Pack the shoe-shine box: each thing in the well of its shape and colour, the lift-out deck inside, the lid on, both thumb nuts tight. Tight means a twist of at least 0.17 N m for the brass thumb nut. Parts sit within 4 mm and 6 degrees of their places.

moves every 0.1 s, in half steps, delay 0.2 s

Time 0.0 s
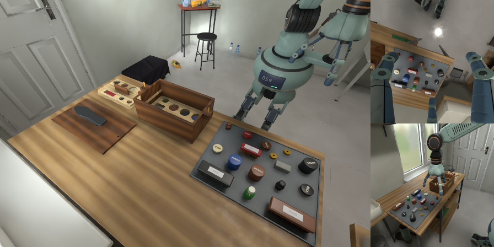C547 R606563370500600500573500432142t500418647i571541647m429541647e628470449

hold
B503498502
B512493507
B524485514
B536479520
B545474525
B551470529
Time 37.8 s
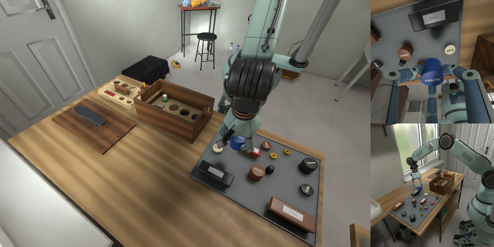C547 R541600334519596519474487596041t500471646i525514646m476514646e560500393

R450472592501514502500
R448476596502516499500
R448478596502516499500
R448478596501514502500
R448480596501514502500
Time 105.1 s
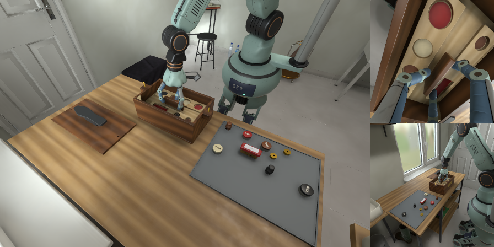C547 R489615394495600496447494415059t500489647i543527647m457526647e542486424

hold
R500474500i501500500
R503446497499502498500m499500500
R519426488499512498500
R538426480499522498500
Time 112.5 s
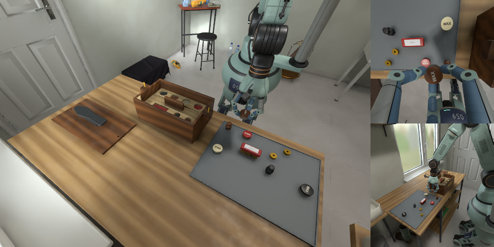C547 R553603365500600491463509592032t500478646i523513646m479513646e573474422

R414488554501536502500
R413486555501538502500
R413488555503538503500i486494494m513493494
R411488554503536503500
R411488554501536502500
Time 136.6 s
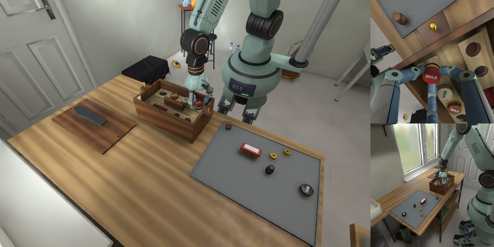C547 R515615389510599499401510504033t500474646i520512646m479512646e550483421

hold
hold
Rt500494500i503502500m497502500
Rt500495499i503502499m497502499
hold
Rt500496500i503502500m497502500
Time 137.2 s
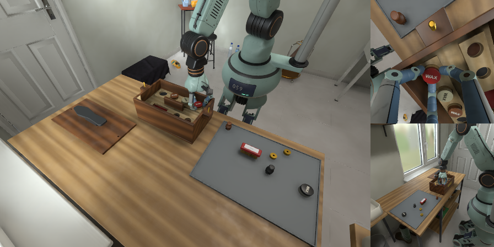C547 R515616389510599499401511504036t500472646i521513646m478512646e549484420

Rt500498501i505503501m495503501
Rt500499501i505502501
Ri503501501
hold
hold
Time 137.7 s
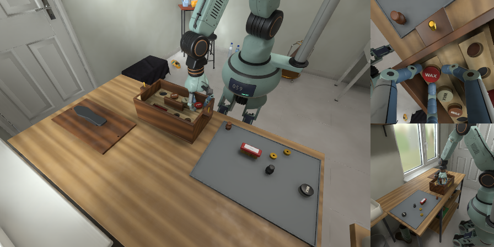C547 R515616389510599499401510504047t500468646i527516646m472516646e549484420

R500476500
R502450499502500499500
R508424493502498499500
R517410483500494500500
R538426461500490500500
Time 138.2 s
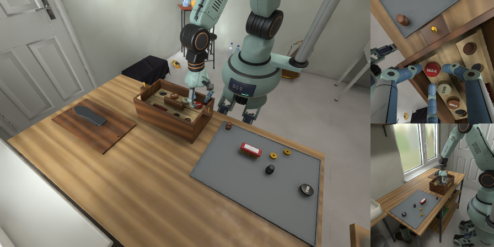C547 R515606388511599500401511503048t500468646i527516646m472516646e554479424

R558454441500484500500
R570488428500480500500
R574512424500478500500
R576524423499478498500
R576526423499478498500
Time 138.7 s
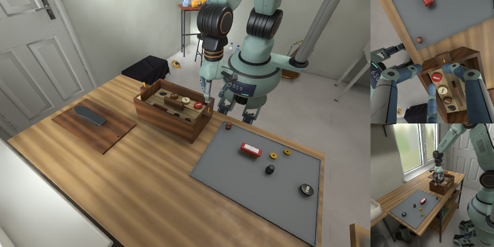C547 R531597373510600502401510488048t500468646i527516646m472516646e564476423

R574528424499480498500
R576528423497480497500
R576526423496478498500
R577526424497478500500
R577526424499478498500
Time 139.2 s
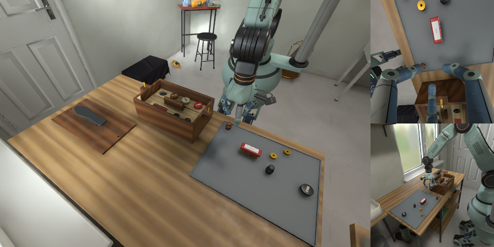C547 R551604352510599503406510468048t500468646i527516646m472516646e568482410

R576526423499478498500
R574526424496480498500
R574528424496480498500
R574526424499478498500
R576526423499478498500
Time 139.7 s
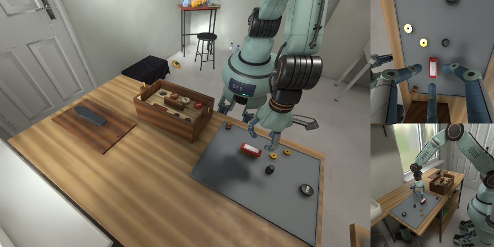C547 R572611331509599504414510450048t500468646i527516646m472516646e576493395

R577526424499478498500
R576526426496480498500
R571526427496480498500
R567524431499482498500
R552518447499486498500
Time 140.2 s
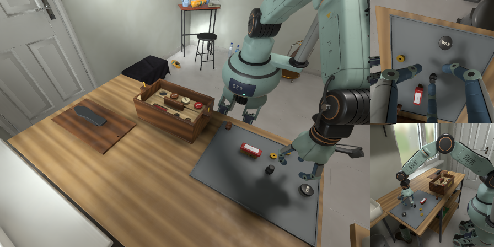C547 R592618311509599505426510434048t500468646i527516646m472516646e586509381

R535512464497490500500
R517506483497494500500
hold
hold
hold
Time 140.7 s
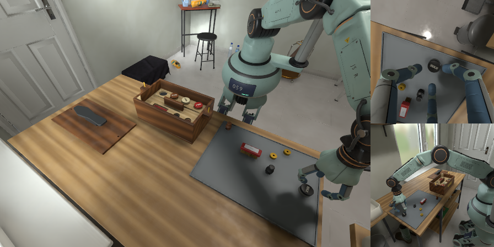C547 R600620302509599505432510428048t500468646i527516646m472516646e591518376

hold
R499516498t500499500i501500500
R497534497499502498500
R496546498
R497548500
R500540500
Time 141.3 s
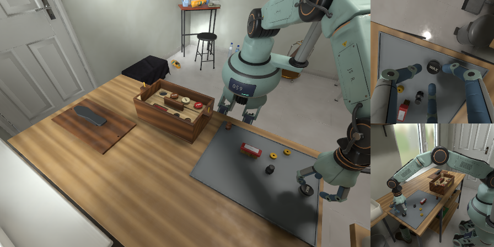C547 R600625302510599505431510428049t500467646i528516646m472516646e590521375

R500530500
R500516500
R500506500
hold
hold
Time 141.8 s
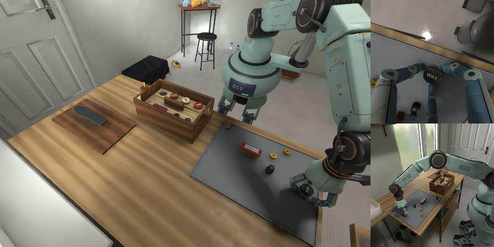C547 R600633302510599505431510428049t500467646i528516646m472516646e590526373

hold
Rt500510500i491495500m509495500
Rt500502499i496498499m503498499
Rt500503500i497498500m503499500
Rt500504500i496498500m504498500
Rt500503501i497498501m503499501
Rt500504500i497498500m504498500
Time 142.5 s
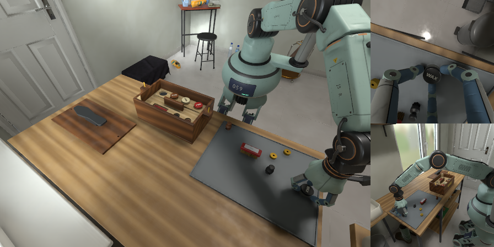C547 R600633302510599504431510428039t500471646i523513646m476514646e590526373

Rt500501499i497499499
Rt500505498i493496497m507496497
Rt500509496i488493494m512493494
Ri488493494m512493494
Rt500509497
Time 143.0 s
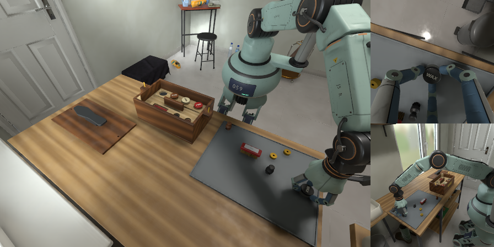C547 R600633302510599504431510428033t500475646i521512646m479512646e590526373

hold
hold
R498476501
R495450504
R485426513500496500500
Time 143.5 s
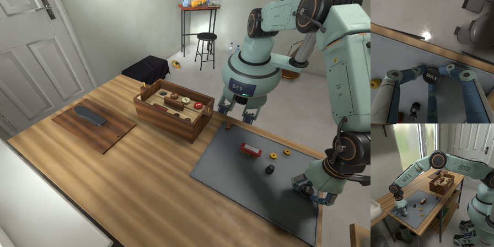C547 R600632302510599504431510428033t500475646i521511646m479512646e590524373

R470416526500492500500
R450424544500488500500
R434444558501484502500
R425462566501482502500
R422472571500480500500
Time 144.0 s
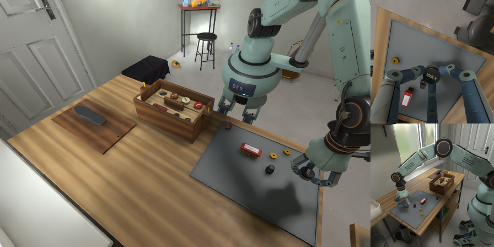C547 R589613311509599504437509423033t500475646i521511646m479512646e585506383

R422478571501480502500
R419480571501480502500
R419480571501480502500
R419480571501480502500
R417478573501478502500
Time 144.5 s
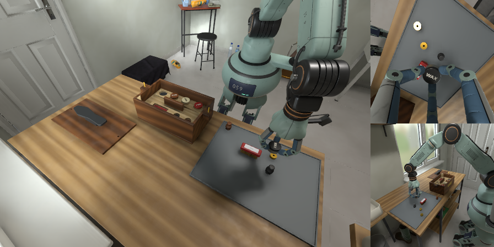C547 R568606330508600505453508412033t500475646i521511646m479512646e575492396

R419478574501478502500
R420478573501480502500
R419480571503480500500
R420480570503480500500
R420480570501480502500
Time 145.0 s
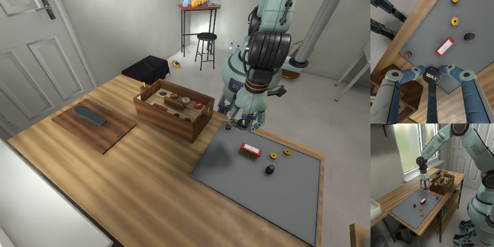C547 R546600350506600506471508405033t500475646i521511646m479512646e568483409

R419478571501480502500
R419478571501480502500i489495496m511493495
R419478571501480502500
R420478570501482502500
R419480571503480500500
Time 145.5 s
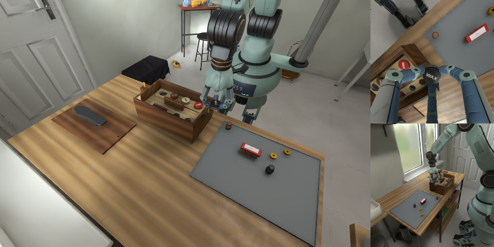C547 R524594370505600507489508401033t500475646i521512646m479512646e562478420

R419480571503480500500
R419478571501480502500
R419478571501480502500
R419478571501480502500
R420480570501482502500
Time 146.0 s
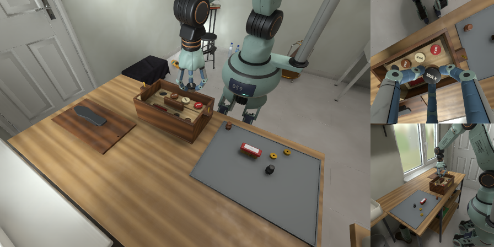C547 R502588389503600508508508401033t500475646i521512646m479512646e557476428

R420482570504480502500
R420488570504480502500
R428508563501482502500
R435534557501484502500
R456560538501490502500
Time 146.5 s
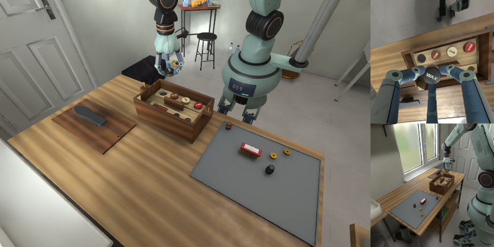C547 R481586408501600510526509404033t500475646i521512646m479512646e548479433

R476580521501494502500
R491588508
R498584501
R502566499
R502546499
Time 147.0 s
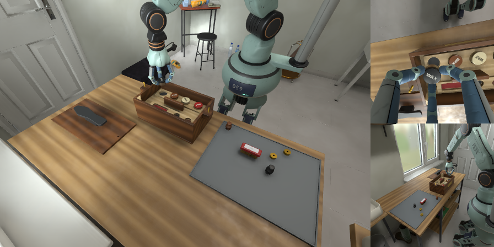C547 R475606414501599510531510405033t500475646i521512646m479512646e537487430

R501526502
R500510500
hold
hold
R500500500
hold
